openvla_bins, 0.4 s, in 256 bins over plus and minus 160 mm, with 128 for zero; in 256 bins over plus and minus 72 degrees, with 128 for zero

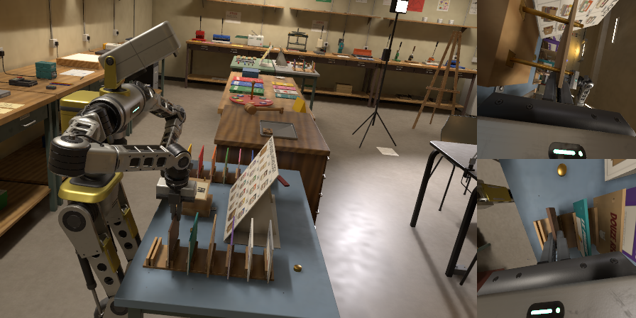R -189 173 1240, -9 86 51, 99 11 0, 5. L -215 89 1559, 50 38 -78, 12 -92 -37, 4. Base. Camera 742, 10 -93 -35

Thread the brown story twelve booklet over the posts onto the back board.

134 73 108 128 128 128 1 125 153 137 138 127 134 0 128 128 128
